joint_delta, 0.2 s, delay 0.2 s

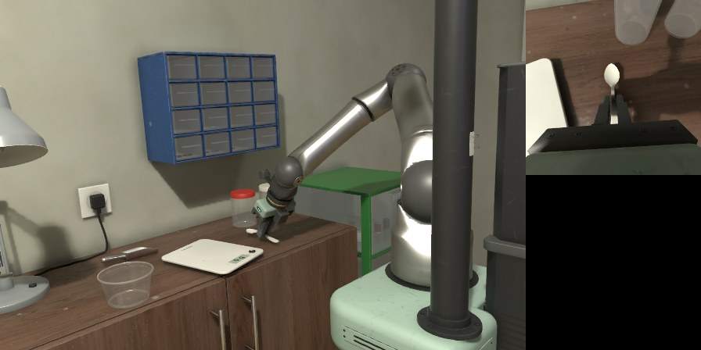R joints -123 -56 -112 129 -116 45 -89, 551 -23 29, 56 -2 -83, -5 -100 0, 11. Torso joints 467. Camera -338 732 403, 75 -64 -18, -66 -75 -6

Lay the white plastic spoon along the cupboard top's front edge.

R508540529507563572601498
